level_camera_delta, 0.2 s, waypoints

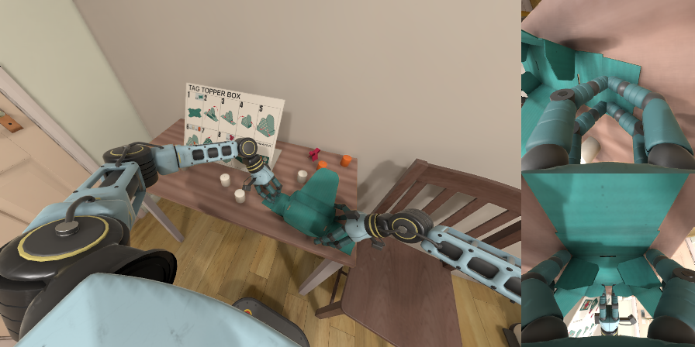R 224 543 253, -51 78 35, -57 -1 -82, 88, tips 18 -52 131, 19 52 132, -19 77 125, -19 -77 124. L 49 551 375, 46 83 -32, -68 56 47, 0, tips 19 5 130, 19 -5 131, -19 -7 131, -19 4 131. Base. Head 27 48. Camera 567, 0 74 67, 100 0 0

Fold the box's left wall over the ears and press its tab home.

R501497500501500502481t500508501i500485501m500479509r500520509 L500502500500500500500t500492496i500515492m500519490r500485492 B500500500
